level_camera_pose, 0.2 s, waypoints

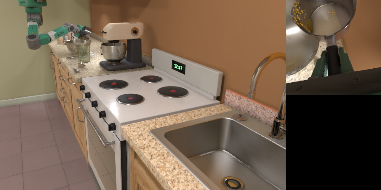R -550 324 2458, 48 36 80, 40 -90 16, 25. Base. Camera 1441, 0 36 93, 100 -1 0
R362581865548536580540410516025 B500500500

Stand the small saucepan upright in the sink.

R364579855537555575564426522000
